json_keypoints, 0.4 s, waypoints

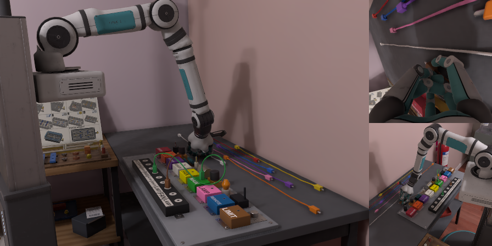R 630 53 18, 33 58 -75, -88 -11 -47, 20, tips 0 11 131, 18 -7 146, -13 -18 86, -12 16 146, 14 8 112. Base. Camera -225 -1129 445, 54 82 -19, 83 -56 -4
{"arm": {"points": [590.9, -17.0, 107.5, 647.4, 54.7, 27.1, 612.5, 50.6, 8.7], "thumb": [0.0, 10.6, 131.3], "index": [17.6, -6.8, 146.0], "middle": [-13.3, -18.5, 86.0], "ring": [-12.0, 16.1, 146.5], "little": [13.7, 8.1, 111.9]}, "base": [0.0, 0.0, 0.000]}

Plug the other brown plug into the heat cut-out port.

{"arm": {"points": [590.5, -16.4, 106.6, 643.7, 54.9, 24.5, 614.9, 51.5, 9.3], "thumb": [0.0, 17.9, 123.2], "index": [0.9, 0.4, 137.7], "middle": [-12.6, -16.7, 92.7], "ring": [3.3, -4.3, 134.5], "little": [19.5, 6.4, 102.5]}, "base": [-0.1, 0.0, 0.000]}
